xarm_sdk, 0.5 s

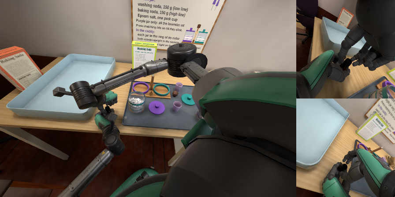R 458 -138 75, 0 1 -100, 66 -75 -1, 34, tips 15 23 124, 24 71 125, 7 72 125, -10 41 59, -22 40 54. L 469 -152 31, 59 -70 -39, -76 -65 1, 0, tips 17 -37 122, 17 -52 122, 6 -46 60, -10 -43 55, -22 -42 51. Base. Head -42 42. Camera 115 -56 495, 46 -50 -73, -66 -74 8
right.set_servo_cartesian([457.9, -137.7, 74.8, -179.7, -0.5, 41.1])
right.set_gripper_position(298)
right.move_thumb(14.6, 22.6, 124.1)
right.move_index(24.3, 71.0, 125.0)
right.move_middle(6.6, 71.6, 125.2)
right.move_ring(-9.9, 41.1, 59.1)
right.move_little(-22.1, 40.4, 53.8)
left.set_servo_cartesian([469.2, -151.9, 30.5, 178.4, -66.8, -47.9])
left.set_gripper_position(0)
left.move_thumb(17.0, -37.3, 121.7)
left.move_index(17.3, -51.6, 122.1)
left.move_middle(6.1, -46.2, 60.2)
left.move_ring(-9.9, -42.9, 55.4)
left.move_little(-22.0, -42.2, 50.6)
base.move(0.0, 0.0, 0.0)
head.move(-42.0, 42.1)

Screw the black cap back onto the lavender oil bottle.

right.set_servo_cartesian([456.1, -139.1, 74.2, -180.0, 0.3, 72.2])
right.set_gripper_position(296)
right.move_thumb(14.6, 22.5, 124.1)
right.move_index(23.6, 70.9, 125.2)
right.move_middle(6.6, 70.9, 125.1)
right.move_ring(-9.9, 40.1, 65.7)
right.move_little(-21.9, 40.1, 57.8)
left.set_servo_cartesian([469.4, -151.9, 26.2, 178.2, -66.8, -47.7])
left.move_thumb(14.1, -65.6, 107.6)
left.move_index(20.2, -36.4, 115.0)
left.move_middle(6.2, -45.3, 62.6)
left.move_ring(-10.2, -42.5, 55.8)
left.move_little(-21.8, -42.3, 50.7)
base.move(0.1, 0.1, 0.0)
